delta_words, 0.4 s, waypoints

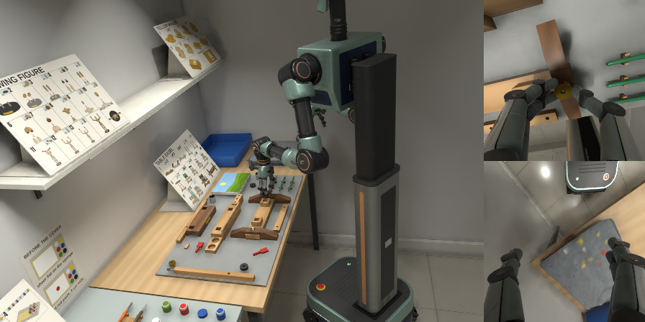R 285 830 2051, 0 100 0, -78 0 -63, 126, tips 0 -75 146, 12 74 147, -12 74 147. L -14 926 1605, 0 100 0, 55 0 83, 20, tips 0 19 145, 12 -18 146, -12 -18 146. Base. Camera 992, -6 42 90, 99 15 0

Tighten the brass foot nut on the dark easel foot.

R right 0 tipaway 0 L right 1 down 1 near 1 cw 52 close 14t500496498i500502499m500502499 B500500500
